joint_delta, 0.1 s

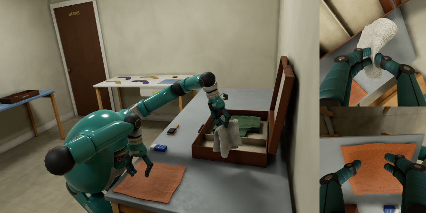R joints 139 84 -79 129 -62 93 71, 384 -189 930, 0 -1 -100, -100 -9 0, 46, tips 0 -32 145, 12 31 146, -12 31 147. L joints 145 54 -84 65 -82 94 12, 664 153 1037, 30 1 -95, 82 -51 26, 2, tips 0 12 144, 12 -8 146, -12 -7 146. Torso joints 312. Base. Camera 916 -888 1506, -47 82 -31, 88 46 -10

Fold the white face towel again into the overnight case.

Rt500500500i500500500m500500500 L493525499498488485534498t500471482i500524487m500523487 B500500500
